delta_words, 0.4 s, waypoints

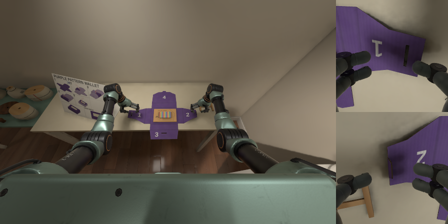R 223 712 465, -23 97 0, -97 -23 -1, 54, tips 0 -36 134, 12 35 135, -12 35 135. L -265 701 456, 22 97 0, -97 22 -1, 54, tips 0 36 134, 12 -35 135, -12 -35 135. Base. Head 0 57. Camera 765, 0 84 54, 100 0 0

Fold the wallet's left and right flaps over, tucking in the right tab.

R left 22 down 16 tipright 1 open 1t500500500i500500500m500500500 L left 12 down 20 tipleft 1 open 1t500500500i500500500m500500500 B500500500
